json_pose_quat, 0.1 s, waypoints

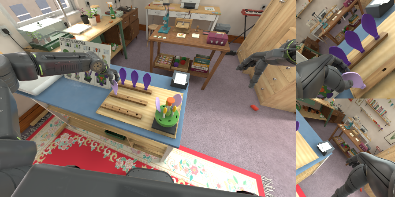R 476 -309 331, 0 0 -100, 100 0 0, 81, tips 13 -10 103, 18 89 104, 3 90 105, -11 90 102, -24 88 86. L 595 279 122, -14 2 -99, -96 23 14, 18, tips 13 -24 104, 20 -54 105, 5 -54 105, -8 -34 55, -18 -33 50. Base. Head 7 52. Camera 129 9 588, 61 7 -79, 12 -99 0
{"right": {"position": [0.476, -0.309, 0.331], "rotation": [0.001, -0.706, -0.708, 0.001], "gripper": 0.081, "thumb": [0.013, -0.010, 0.103], "index": [0.018, 0.089, 0.104], "middle": [0.003, 0.090, 0.105], "ring": [-0.011, 0.090, 0.102], "little": [-0.024, 0.088, 0.086]}, "left": {"position": [0.595, 0.279, 0.122], "rotation": [0.049, 0.620, -0.781, -0.053], "gripper": 0.018, "thumb": [0.013, -0.024, 0.104], "index": [0.020, -0.054, 0.105], "middle": [0.005, -0.054, 0.105], "ring": [-0.008, -0.034, 0.055], "little": [-0.018, -0.033, 0.050]}, "base": [0.000, 0.000, 0.000], "head": [0.120, 0.902]}

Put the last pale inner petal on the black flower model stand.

{"right": {"position": [0.476, -0.309, 0.332], "rotation": [0.000, -0.707, -0.708, 0.000]}, "left": {"position": [0.593, 0.281, 0.109], "rotation": [0.046, 0.623, -0.779, -0.052], "gripper": 0.016, "thumb": [0.013, -0.026, 0.104], "index": [0.020, -0.052, 0.105], "middle": [0.005, -0.052, 0.105]}, "base": [0.000, -0.001, 0.000], "head": [0.116, 0.903]}
